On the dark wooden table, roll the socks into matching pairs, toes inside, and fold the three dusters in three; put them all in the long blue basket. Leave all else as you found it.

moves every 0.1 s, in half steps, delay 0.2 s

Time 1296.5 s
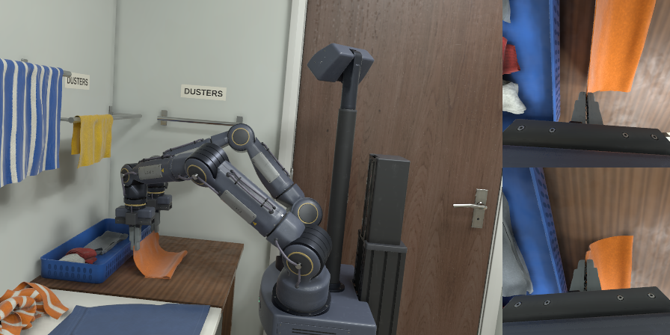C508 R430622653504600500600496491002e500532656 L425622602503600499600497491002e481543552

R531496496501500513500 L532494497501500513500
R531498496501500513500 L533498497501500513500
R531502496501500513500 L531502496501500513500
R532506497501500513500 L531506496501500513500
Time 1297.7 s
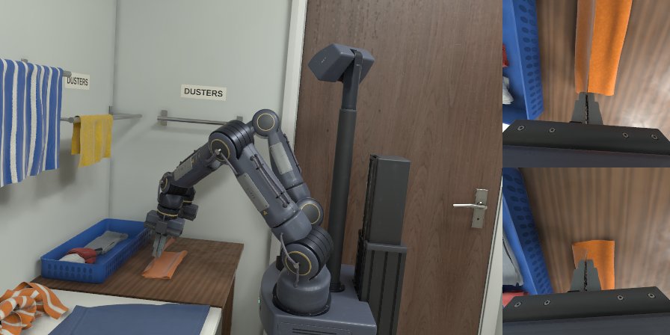C508 R446626651479598502597521491002e519519658 L442626600479598502597521492002e495527546

R521522498502500510500 L520522496501500513500
R521524498501500513500 L518524497500500511500
R519526498501500513500 L514524498502500510500
R516524497500500511500 L511524500502500510500
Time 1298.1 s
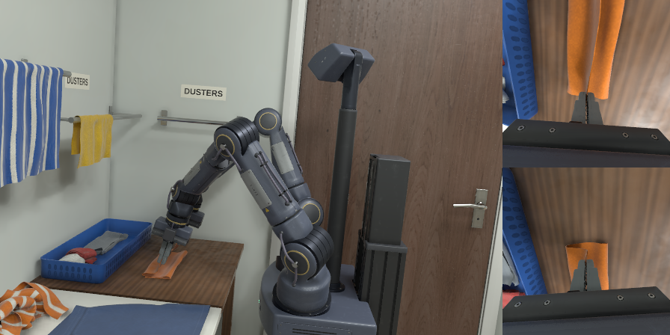C508 R450631651471596503595529491002e521518657 L446631600471596502595529492002e498525549

R514522498501500508500 L510524498499500509500
R511516500501500506500 L510518498499500507500
R508510499 L508512499500500504500
R506506498501500502500
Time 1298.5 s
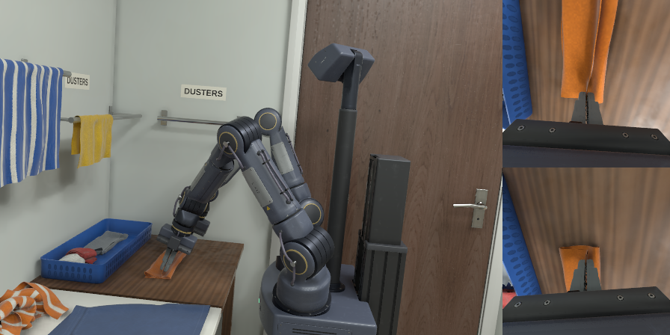C508 R453636651466594503594534492002e520518655 L447636600466594503594534492002e499525552

hold
hold
hold
hold
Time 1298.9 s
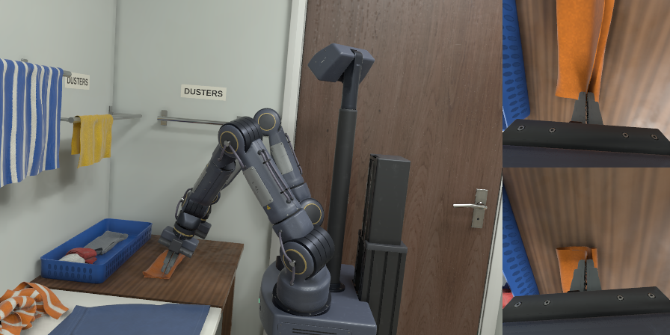C508 R453637651465593503593535492002e520518653 L448637600465594503593535492002e500525554

hold
hold
L500498500
hold
hold
L502500499
hold
R502498499500500500522 L502500499501500502522
L502498499
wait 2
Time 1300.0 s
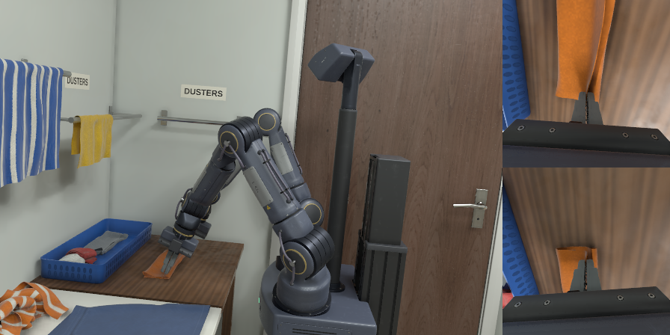C508 R453637651465594503593535492008e520518654 L448637600464593503593536492010e500525554

hold
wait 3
R503496501500500496500 L504494498499500494500
R504490500500498489500 L508488499499500487500
R506482499499496483500 L510482498498496481500
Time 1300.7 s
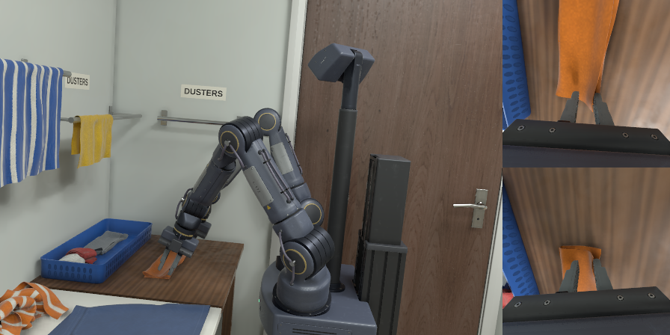C508 R453637651465594503593535492023e520518654 L448637600464593503593536492024e500525554

R506478499500490478500 L512480497500492478500
R502482499500480480500 L508484499502480480500
R499490498501474487500 L502490499503474486500
R499496498501480493500 L500496500503480492500
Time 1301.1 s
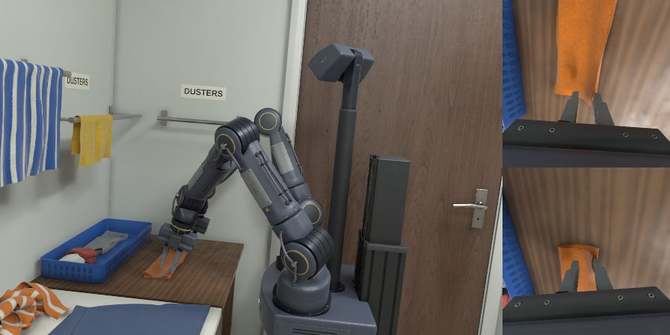C508 R454633651477597502597523497024e520519659 L449633599477597501597523496024e497526549

L499496498501492497500
R501498497500498500500
hold
L502500499500500500500
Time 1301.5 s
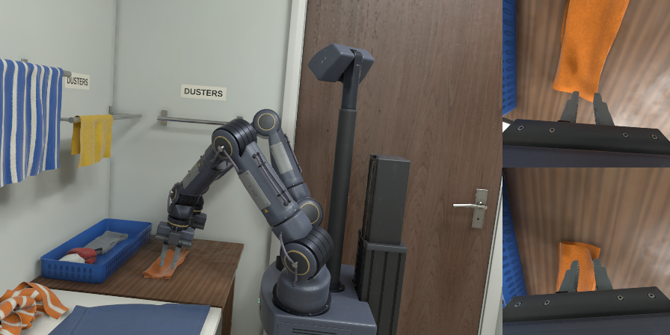C508 R454633651482598500598518508024e520520661 L449633599482598500598518507024e496527549

hold
hold
R498496501502486495522 L497496499500484496522
R496496500503470492500 L496496500503470492500
R494496501504462490500 L494496501504464490500
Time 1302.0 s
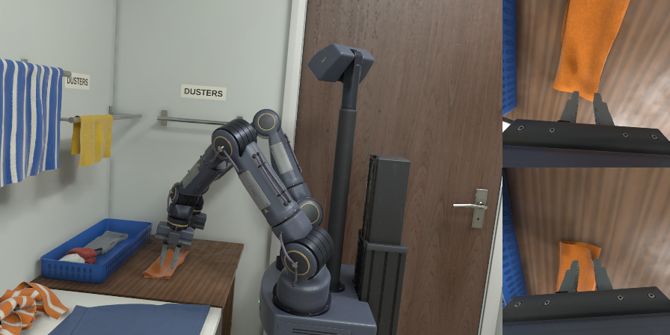C508 R454633651482598500598518509024e519520661 L449633599482598500598518508024e496527549

R496494500504462490500 L495496498504464490500
R496494500504464490500e484514518 L495494498502462490500
R494494501502464490500 L493494499502462490500
R494496502502462490500 L494494501504462490500
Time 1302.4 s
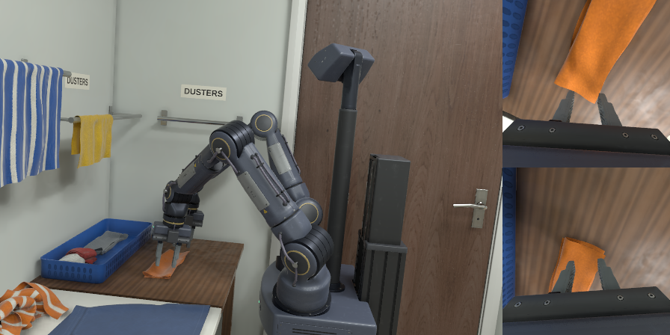C508 R452632651489599498594511534046e516522664 L448632599490599499594510533046e494529550

R494494502502462490500 L494496501504462490500
R496496500502462490500 L496496500504462490500
R494498501503464492500 L496498500503464492500
R496502502501462497500 L496500500503464497500
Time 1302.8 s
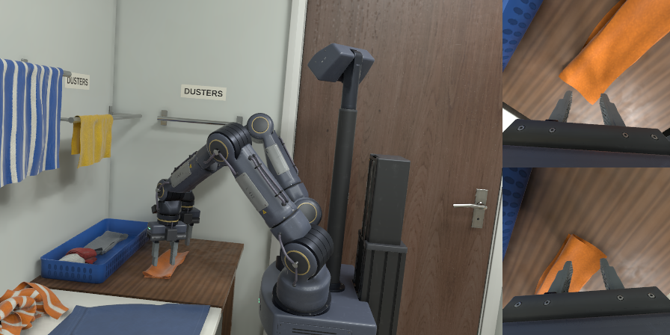C508 R451631651496600498584505555046e514524666 L446631600496600499584503554046e493530551

R496504502500462500500 L498504501502462499500
R496506502498462501500 L498506501502460499500
R496506502498462501500 L497506499504462498500
R496506502498462501500 L496506500504462498500
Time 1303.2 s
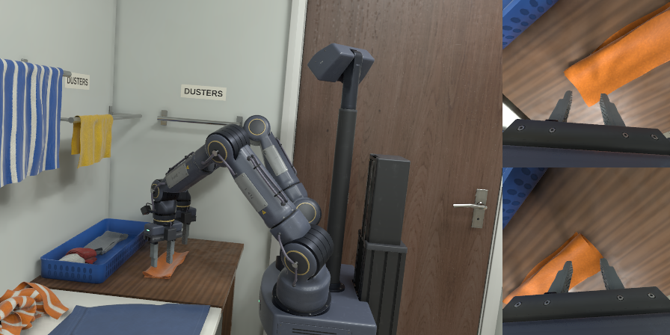C508 R449632652500600498563502577046e511527668 L445632600500600501564499577046e492531553

R496506502496462502500 L497506499502462499500
R497506499496462502500 L497508499502462499500
R498506501499462503500 L497508499502462499500
R496506502499462503500 L497506499504462498500
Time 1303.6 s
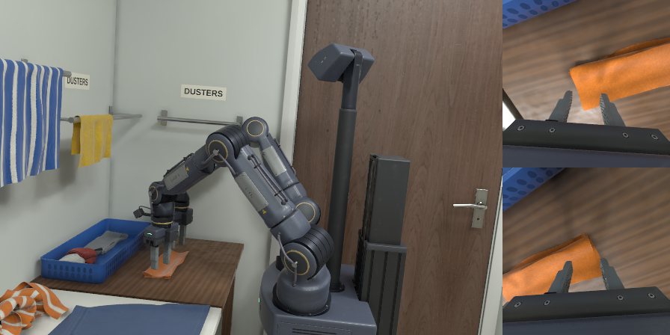C508 R448633652500600496541504591046e510529671 L444633600501600503541497591046e492531555

R496506502498464501500 L497504499504464498500
R498504501498470501500 L497504499502470499500
R500502500498480501500 L499504498500480500500
R502500499498490501500 L500500500
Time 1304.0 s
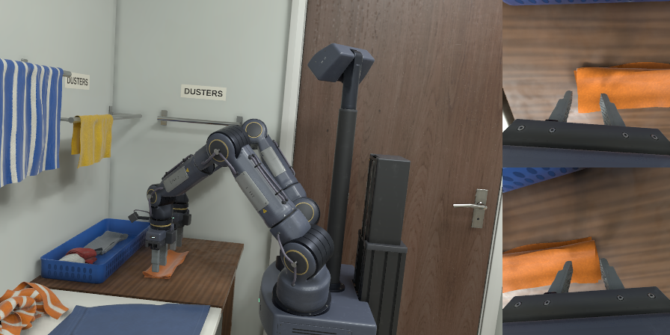C508 R447635653500600495515505599046e509531673 L443635600501600505515495599046e492531556

hold
hold
hold
hold
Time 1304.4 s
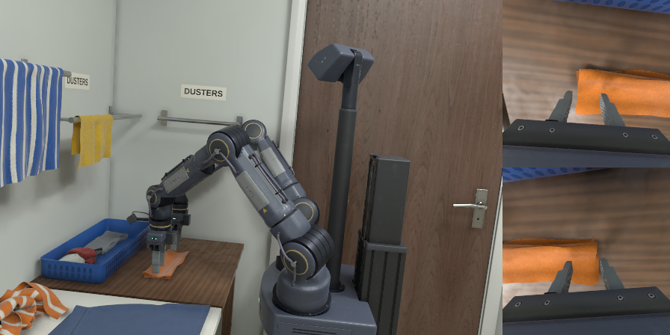C508 R447635653500600494508506599046e509531674 L443635600501600505509495599046e492531557

Re496494480
Re494488466 L502500499500498500500
Re493486459
Re494488461
Re495492467 L501498497
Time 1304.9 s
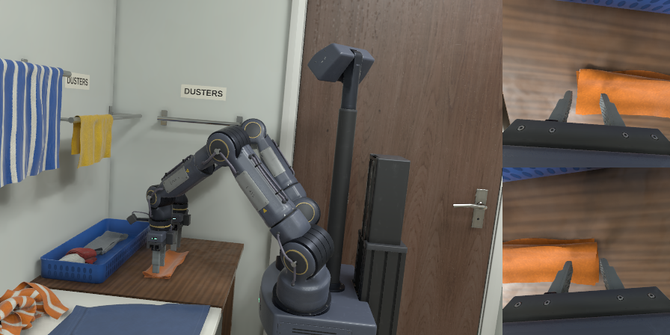C508 R447635653500600494509506599046e509529668 L443635600501600505509495600046e492531557

hold
hold
hold
R502504499 L503504501
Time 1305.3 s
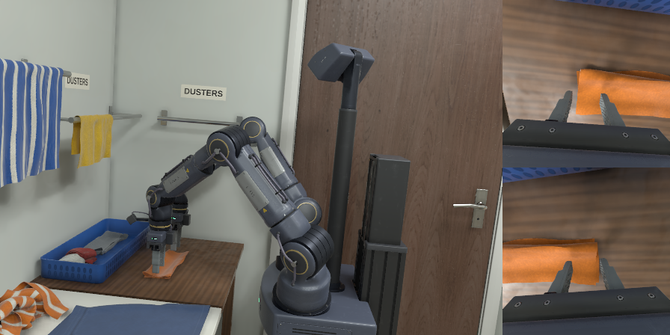C508 R447635653500600494509506599046e508528664 L443635600501600505509495600046e492531557

R504510500503500501500 L503510501
R507514501 L503514503
R507514501 L503516503
R507514501 L503514503501502502500
R507512501502500499500 L501512502
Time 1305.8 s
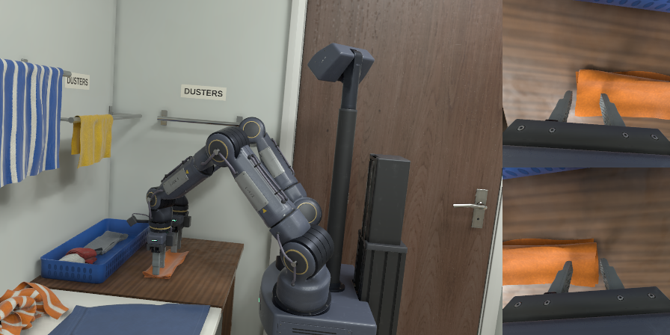C508 R448637653500600495509505599046e508528664 L443637600501600505509495600046e492532557

R504506500
hold
L502498499
hold
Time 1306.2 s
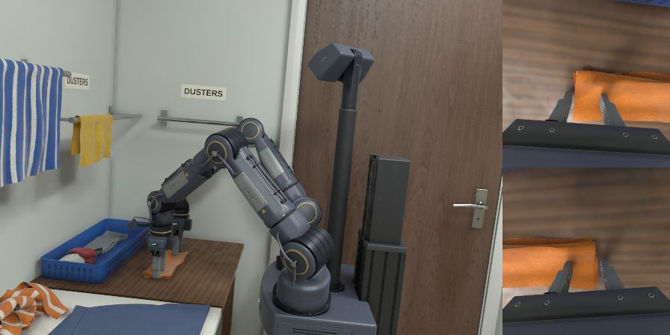C508 R449640653500600495509504600046e507529664 L443640601500600505509495599046e491533558

hold
R502500499 L502502499
R502504499 L502504499
R502506499 L502504499
R502506499 L502504499
R502504499 L502504499
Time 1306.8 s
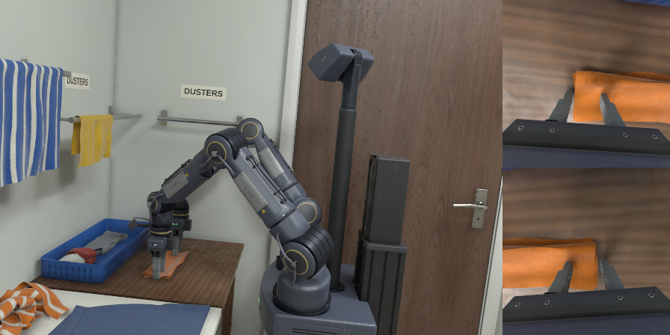C508 R449640653500600496509504600046e507529664 L443640601500600505509495599046e491533559

R502506499 L502506499
hold
hold
hold
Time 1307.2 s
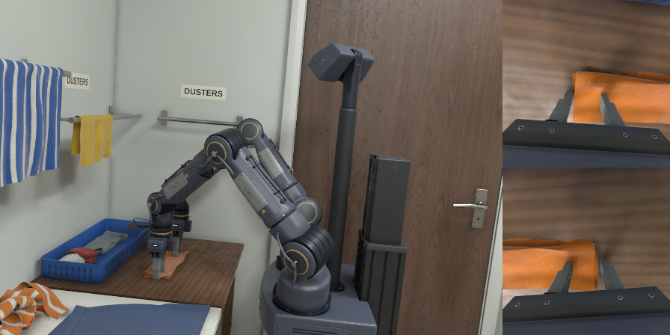C508 R449641653500600495509505600046e506529664 L443641601500600505509495599046e490533559

L502504499
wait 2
R501504497500500500460 L502504499502500499460
R502504495500500500460 L503504501502500499460
R501504491500500500460 L502504506500500500460
R502504484 L503504512
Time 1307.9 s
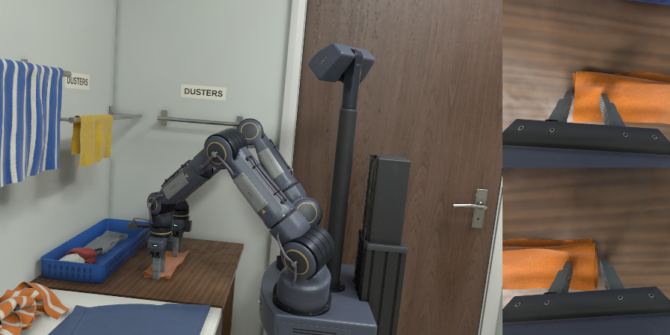C508 R449641653500600496509504600046e506529664 L443641601500600505509495599046e490534559

R501504482500500500460 L503502518502500499460
R502504484502500499490 L504502514500498500490
R502504488502500499493 L503504512500500500492
R503506492502500499495 L503504507498500501495
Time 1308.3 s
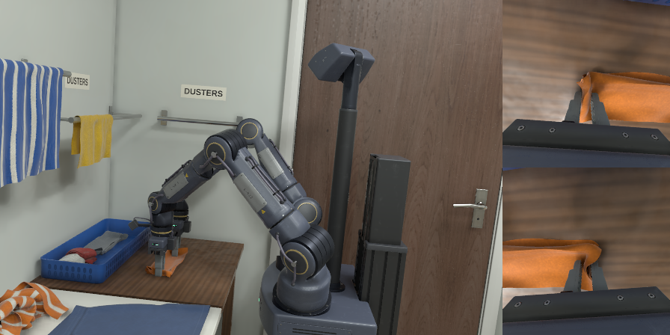C508 R448641650499600495509505599009e506529663 L443641604500600506509494599010e490534560

R503506492 L502504506
hold
L503504501
hold
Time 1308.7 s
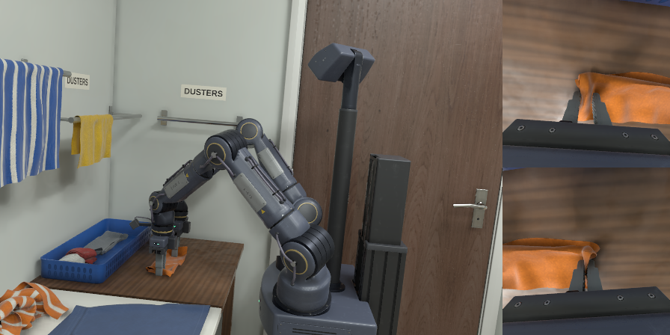C508 R448641649499600495509505600004e505529662 L443641606500600505509495599015e490534562

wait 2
R503500497 L504502498
R504494498 L504496498501500497500
R502486499498500501500 L502486499
R500476500496500502500 L502478499504500498500
R498472501496500500500 L502472499504500500500
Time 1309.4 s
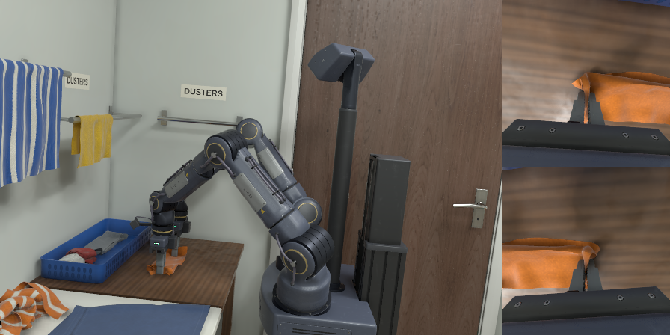C508 R448640649500600495509505600004e506529662 L444640606501600506509494599006e491534561

R498472501 L502472499504498500500
R498472501497500499500 L500472500
R498474501496500502500 L500474500504500498500
R499478503 L502478499
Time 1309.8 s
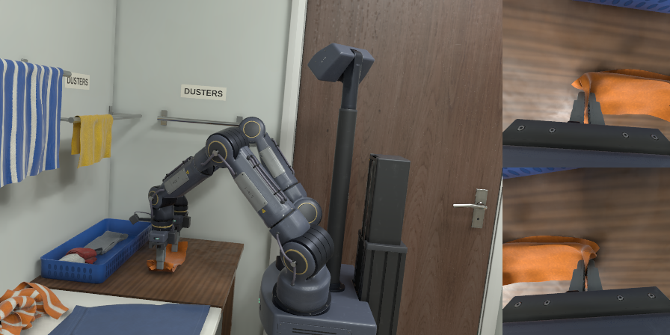C508 R448636649500600493509507599003e508527663 L443636606501600508509492599006e492532559

R500486500 L501486497
hold
R502498499
R502498499
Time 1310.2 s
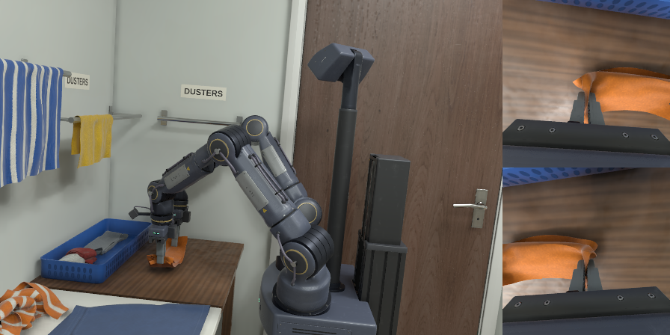C508 R447631649499600491509509599003e510526664 L443631606502600510509490599006e493531557

hold
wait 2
R497494503 L499494503501500502500
R492488508499500503500 L492488508502500504500
R485478515501502506500 L483476516503498507500
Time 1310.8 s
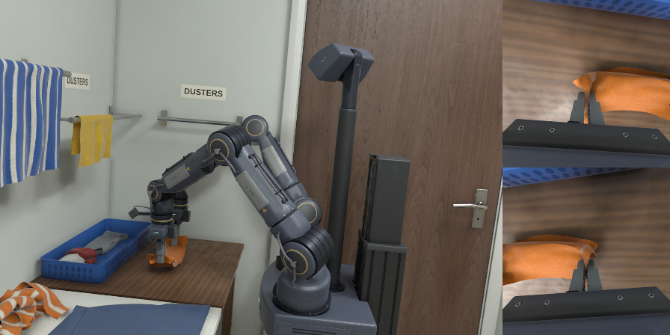C508 R447631649499600491508509599003e510526664 L443631607501599510509490599006e493531557

R475468524502502510500 L475468524504498509500
R469462530500500511500 L471462530505498511500
R468460533500500511500 L469460530505498513500
R468460533501502513500 L468460531505498513500
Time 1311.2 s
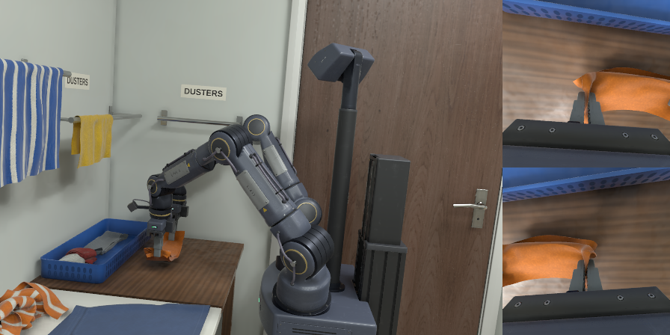C508 R442626654494599492509509599003e512525666 L438626611496599512508488599006e494530559

R467460529501502513500 L468460531507498512500
R466466532503502512500 L466466532507498512500
R462472534503500512500 L462472534507498512500
R459482537503500512500 L458482535507498512500
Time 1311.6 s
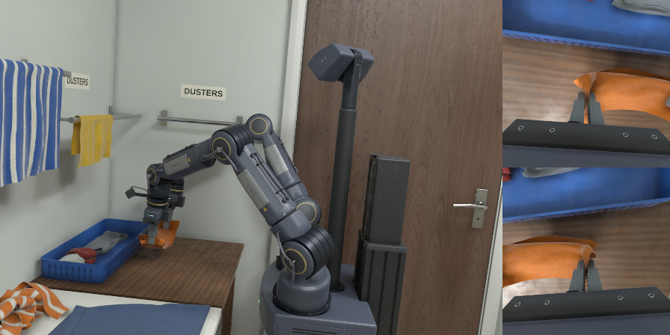C508 R435618661485599493509509599003e514525667 L431618618487598517508484598006e494531561

R454488539503502512500 L454488539509498511500
R453492537503502512500 L454492539509498511500
R451492538504500514500 L451492538509498511500
R453492537505500513500 L453494537509498511500
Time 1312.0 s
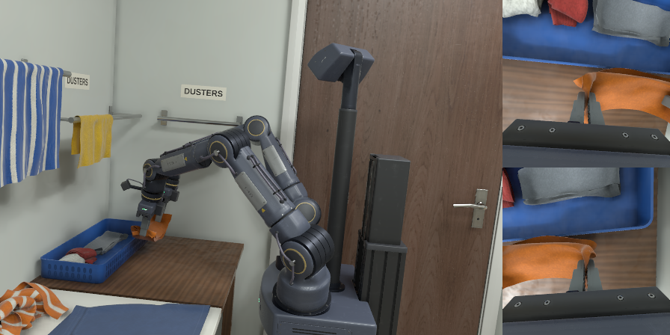C508 R426615669478597495509508599003e511527669 L422615626479595522508479598006e492535565

R455496537505502511500 L454496535509498511500
R454502530504502509500 L456502530508498509500
R457508523503500507500 L458508524506498508500
R460516517 L460516517504498505500
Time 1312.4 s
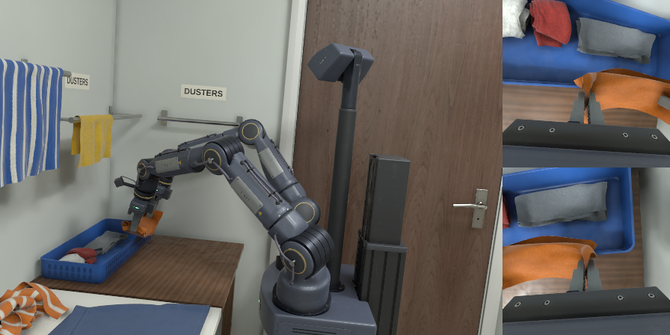C508 R416615676470595497509506599003e507531671 L412615634472592527508475596006e488541570

R462520512502500504500 L462518512
R463522509 L463522509503500501500
R466522508 L466522508503500503500
R473524507503500501500 L472526505
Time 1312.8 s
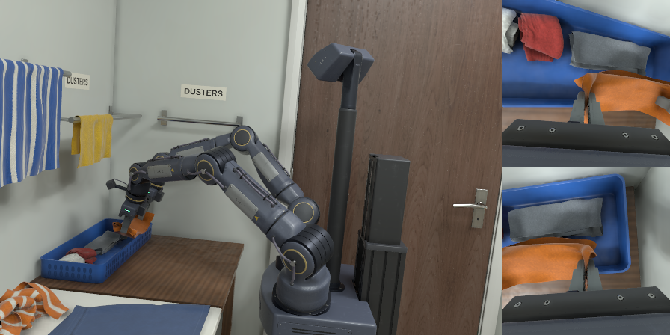C508 R409619679468595498509505600003e502536671 L405618637471591528508473596006e484547573

R480528504 L480528504
R489530500 L489532500
R495534498 L496534500
R499532498 L499534498
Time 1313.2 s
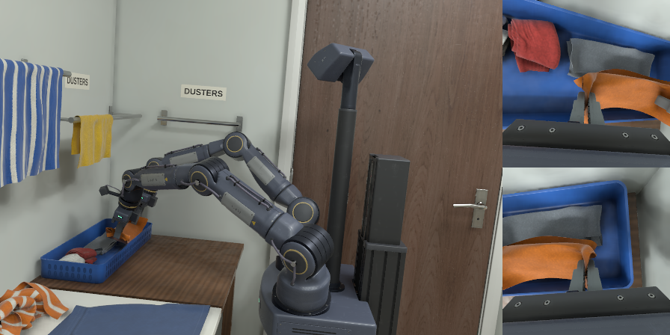C508 R403625681468595499509504600003e495543671 L399625638470591529509472596006e480557576

R502534499 L499534498
R502528499 L501528497500500500500
R502524499 L503524497499500498500
R503520497499500498500 L503522497
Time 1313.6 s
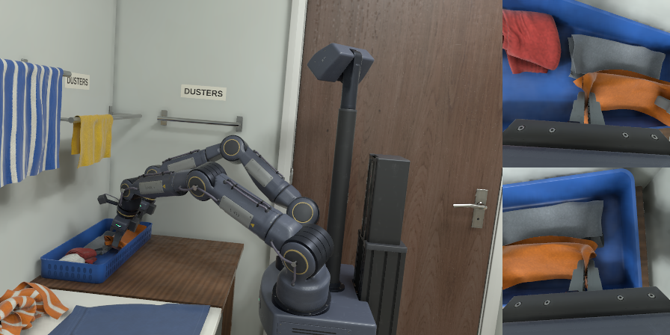C508 R402632681468595499509504600003e493546672 L399632638470591529509472596006e478560576

R503520497 L502520499497500499500
R501512497501500497500 L502512499
R502508499 L504506498499500498500
L503502497
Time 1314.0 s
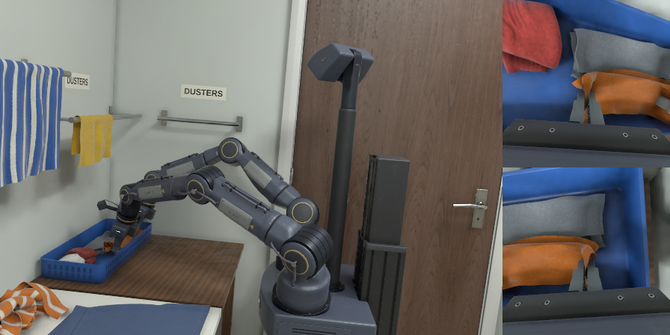C508 R402636681469595499509504600003e492548672 L399636638471591528508474596006e478562577

hold
hold
hold
R503500503500500500538 L501498491500500500537
R505500511 L500498485
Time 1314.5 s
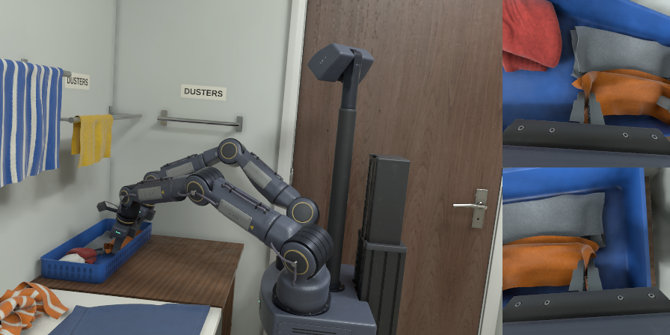C508 R402637681469595499509503600004e492548672 L399637638471592528508474596006e477563577

R503500516 L500498480
R503498518 L501496478
R502498510
hold
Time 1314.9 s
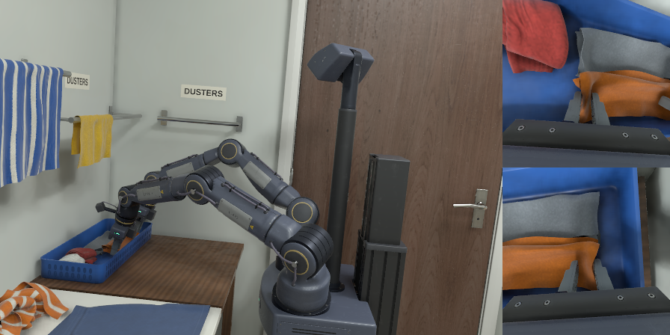C508 R403637684469595499509503600039e492549673 L399637635471592528508474596031e477561575

L502500499
hold
hold
hold
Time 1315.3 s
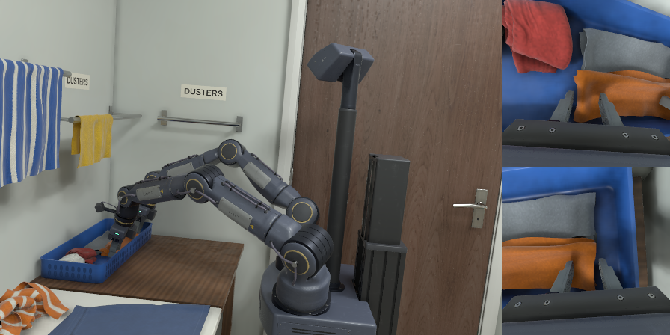C508 R403637685469595499509504600042e492549673 L398637635471592528508474596043e477561575

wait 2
R504494498 L503496497
R504490498 L503492497
R504484498 L504484498
R505480496 L506478498
R506472498499500503500 L507472497499500503500
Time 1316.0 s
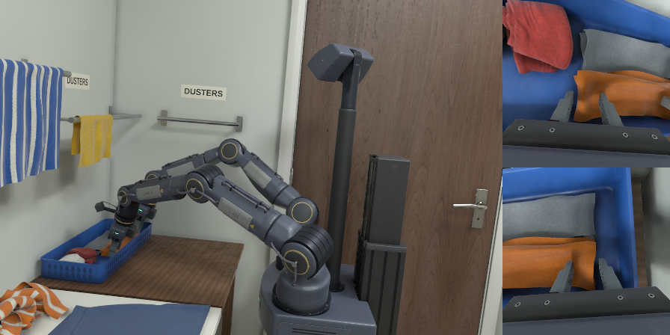C508 R403636685469595499509503600042e492548673 L398636634471592528508474596043e477560575

R507468497500500504500 L508470494
R511462500501500506500 L508464494500500504500
R510460498501500506500 L510462493499498507500
R513458499501500506500 L510458493499498509500
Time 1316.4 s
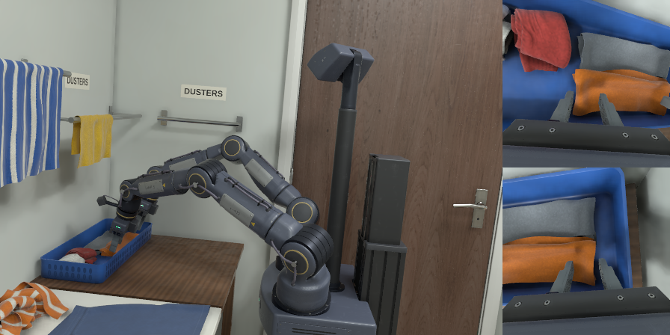C508 R404631685468595499509504600042e494545673 L400631634470592527508474596043e479557574

R512460497501500506500 L512460493499498507500
R508470499502500506500 L508470492
R506480498502500504500 L507480495499500503500
hold
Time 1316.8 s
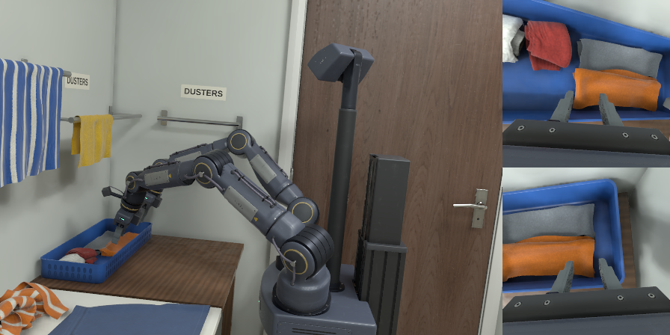C508 R406623685463593500509504600042e500539673 L401623633465590526509475597043e483548573

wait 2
L502498499
hold
R503496497501500502503 L503496497
R503494492501498502500 L503494492503498501500
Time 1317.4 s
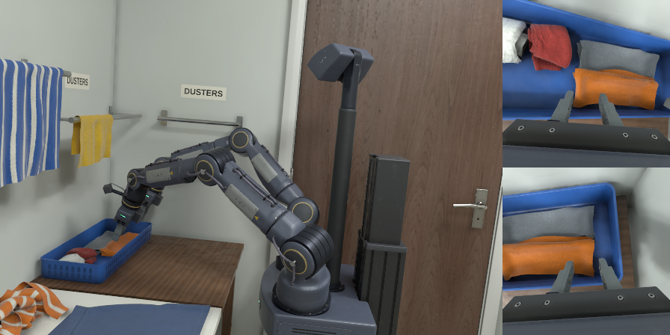C508 R406622685462593500509503600042e501538673 L402622633465590526509476597043e484548573

R502488484503492503500 L504488485504496500500
R501480478507486506500 L504482479507494501500
R503476471509482511500 L504478474510492502500
R503474466510482513500 L507476471512490503500
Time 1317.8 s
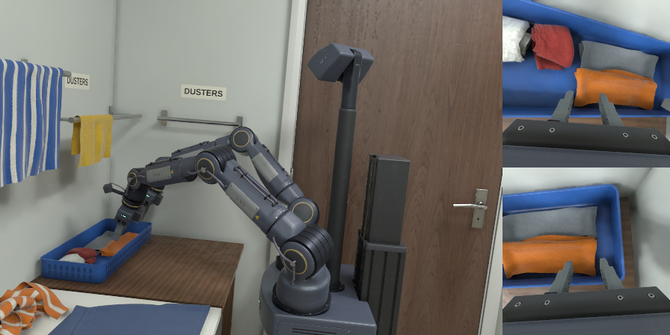C508 R406620683461592500505502600045e502537673 L402620631464589527507474596043e484546571

R504474464511480515500 L506474469515490504500
R504472464513478516500 L506472467516490506500
R505474465512478519500 L506474467517490508500
R504472464513478521500 L506472469518490512500
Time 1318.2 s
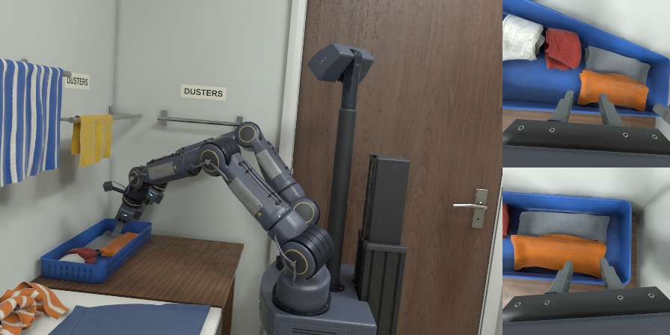C508 R407616676453588501492495600045e506532671 L403616626460586532502466594043e487540565

R504472464513480521500 L506472469518490512500
R502472464513480521500 L506472467518490512500
R502474464512478519500 L506474467518490512500
R505474465510478519500 L506474469518490512500
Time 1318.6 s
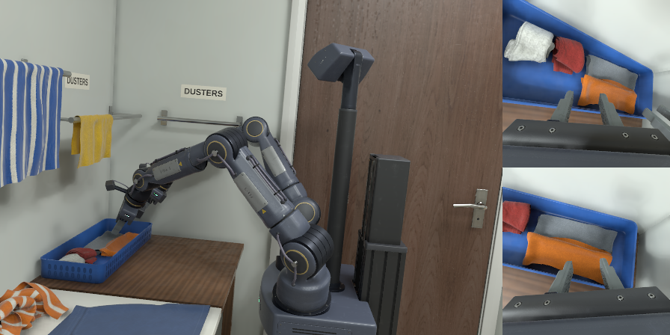C508 R407610669441580501478483596045e511528670 L404610620451578539498454589043e491533557

R504472464511478521500 L505474470518488512500
R504472464511478521500 L506472467519488514500
R505472465513480521500 L506474467519488514500
R505474470513482521500 L505474472519490514500
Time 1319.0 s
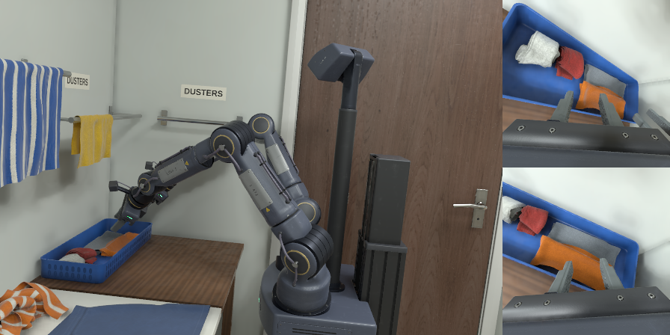C508 R407605662430571497467471590045e516524669 L404605613441568544496443582043e495528549

R503474472513482521500 L502474475517488514500
R503474477513482521500 L502474475517488514500
R504474479513482521500 L502472480517488514500
R503476481513484521500 L501474478517490514500
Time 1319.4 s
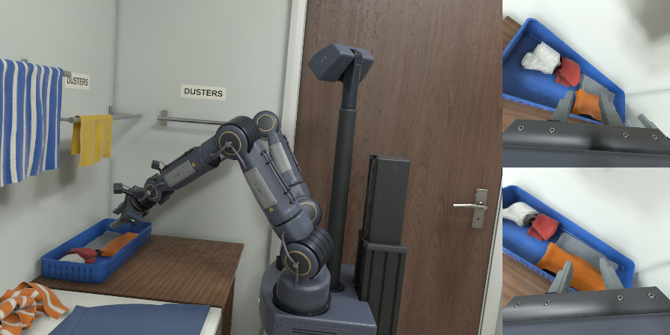C508 R408600656421561493460458582045e520522667 L405600608431555547496432573043e499525543

R502474480513484521500 L501474478518490516500
R504474479513484521500 L502476475518488516500
R504474479514484522500 L503474477518488516500
R504474479515486524500 L503474477515488515500
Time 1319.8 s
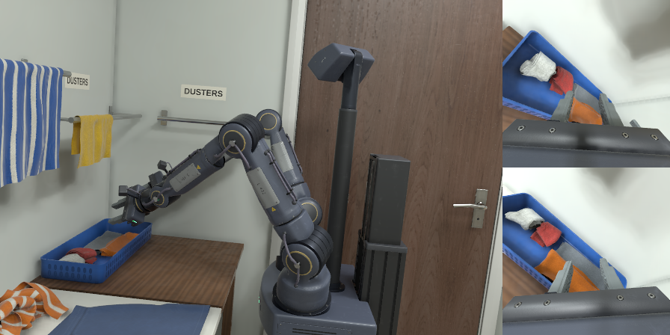C508 R408595652413549488458443571045e522519665 L405595603422540548498422563043e501523538

R504474479515488526500 L502476475517488514500
R503474477516490528500 L502474475517488514500
R504480483513492521500 L503478481514492512500
hold
